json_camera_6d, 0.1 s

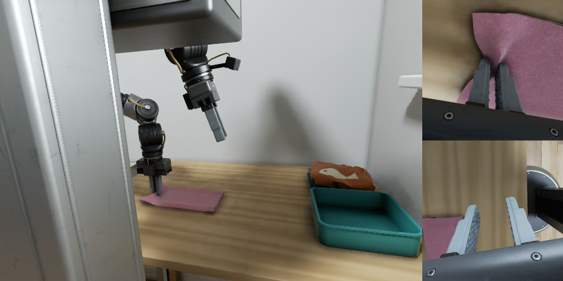R 21 -14 550, 37 92 12, -13 18 -97, 34. L -192 182 859, 5 97 23, 96 2 -28, 8. Base. Camera 388, -5 -97 -24
{"right": {"position": [0.021, -0.014, 0.550], "rotation": [0.920, -0.342, -0.189, -0.132, 0.184, -0.974], "gripper": 0.034}, "left": {"position": [-0.192, 0.182, 0.859], "rotation": [0.280, -0.239, 0.930, 0.958, 0.016, -0.285], "gripper": 0.008}, "base": [0.000, 0.000, 0.000]}

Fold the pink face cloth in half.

{"right": {"position": [0.021, -0.014, 0.551], "rotation": [0.920, -0.343, -0.189, -0.132, 0.183, -0.974], "gripper": 0.034}, "left": {"position": [-0.193, 0.183, 0.859], "rotation": [0.282, -0.237, 0.930, 0.958, 0.020, -0.285], "gripper": 0.005}, "base": [0.000, 0.000, 0.000]}
